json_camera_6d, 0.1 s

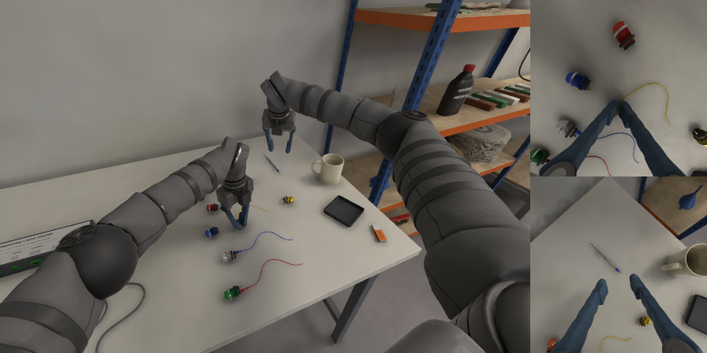R 52 -107 853, 7 50 86, 98 12 -15, 44. L -78 144 733, 1 77 64, 68 -47 56, 3. Camera 589, 0 -78 -62
{"right": {"position": [0.052, -0.107, 0.853], "rotation": [0.177, -0.857, 0.485, 0.982, 0.118, -0.149], "gripper": 0.044}, "left": {"position": [-0.078, 0.144, 0.733], "rotation": [-0.733, -0.426, 0.531, 0.680, -0.474, 0.559], "gripper": 0.003}}

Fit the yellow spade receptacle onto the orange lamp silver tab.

{"right": {"position": [0.051, -0.106, 0.852], "rotation": [0.176, -0.857, 0.485, 0.982, 0.118, -0.148], "gripper": 0.044}, "left": {"position": [-0.080, 0.094, 0.692], "rotation": [-0.733, -0.425, 0.531, 0.680, -0.474, 0.560], "gripper": 0.000}}
